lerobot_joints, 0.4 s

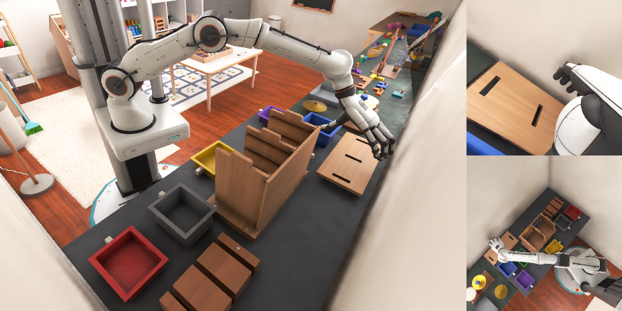R joints -51 54 52 -44 54 36, 635 616 93, 1 0 -100, 96 27 1, 136, tips 20 -51 152, 30 182 150, 6 183 151, -20 172 151, -44 161 135. Torso joints 416. Base. Camera 937 -184 632, -59 47 -66, 58 81 6
{"j1.pos": -51.1, "j2.pos": 54.3, "j3.pos": 51.6, "j4.pos": -43.6, "j5.pos": 53.6, "j6.pos": 36.4, "grip.pos": 100, "thumb_x.pos": 19.9, "thumb_y.pos": -50.8, "thumb_z.pos": 151.9, "index_x.pos": 30.2, "index_y.pos": 182.0, "index_z.pos": 149.6, "middle_x.pos": 5.6, "middle_y.pos": 182.6, "middle_z.pos": 150.5, "ring_x.pos": -20.1, "ring_y.pos": 172.3, "ring_z.pos": 151.5, "little_x.pos": -43.5, "little_y.pos": 160.5, "little_z.pos": 135.2, "t1.pos": 415.6, "forward.pos": 0.0, "left.pos": 0.0, "turn_left.pos": 0.0}

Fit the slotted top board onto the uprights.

{"j1.pos": -51.0, "j2.pos": 55.2, "j3.pos": 50.5, "j4.pos": -43.5, "j5.pos": 53.8, "j6.pos": 36.1, "grip.pos": 100, "thumb_x.pos": 21.3, "thumb_y.pos": -43.9, "thumb_z.pos": 155.0, "index_x.pos": 29.9, "index_y.pos": 177.1, "index_z.pos": 156.2, "middle_x.pos": 5.4, "middle_y.pos": 176.7, "middle_z.pos": 157.7, "ring_x.pos": -17.9, "ring_y.pos": 175.5, "ring_z.pos": 153.8, "little_x.pos": -40.3, "little_y.pos": 167.8, "little_z.pos": 130.1, "t1.pos": 415.5, "forward.pos": 0.0, "left.pos": 0.0, "turn_left.pos": 0.0}
